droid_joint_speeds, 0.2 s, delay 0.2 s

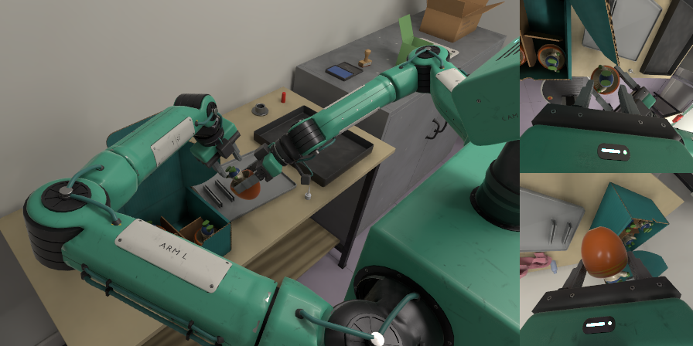R joints 91 39 -109 115 -133 33 -113, 588 -24 197, 45 59 -67, -61 75 25, 75. L joints 97 27 -100 93 -71 63 64, 604 6 259, -4 -40 -92, 7 -92 40, 47. Torso joints 695. Base. Camera 31 467 906, 52 -52 -68, -68 -74 4

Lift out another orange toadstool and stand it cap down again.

[0.00, 0.00, 0.00, 0.00, 0.00, 0.00, 0.00, 0.34, -0.07, -0.06, -0.02, -0.06, -0.01, -0.03, -0.02, 0.57, 0.000, 0.000, 0.000, 0.00]
